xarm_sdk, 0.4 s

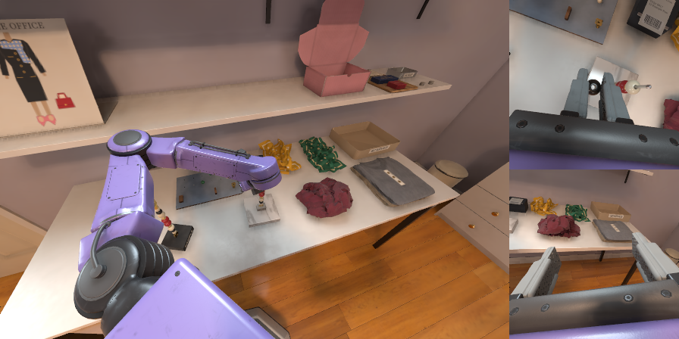R 317 -460 1159, 84 53 -12, 53 -76 38, 94. L 443 298 1053, 27 49 -83, 87 -48 0, 19. Head 34 45. Camera 118 45 1543, 59 40 -71, 56 -83 0
right.set_servo_cartesian([316.9, -459.9, 1159.2, 107.5, -66.3, 106.0])
right.set_gripper_position(850)
left.set_servo_cartesian([443.1, 298.4, 1052.7, -179.8, -34.4, 60.9])
left.set_gripper_position(171)
head.move(34.0, 45.0)

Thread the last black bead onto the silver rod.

right.set_servo_cartesian([316.6, -459.9, 1159.3, 107.5, -66.3, 106.2])
left.set_servo_cartesian([476.8, 237.1, 1076.9, -180.1, -34.1, 48.4])
left.set_gripper_position(0)
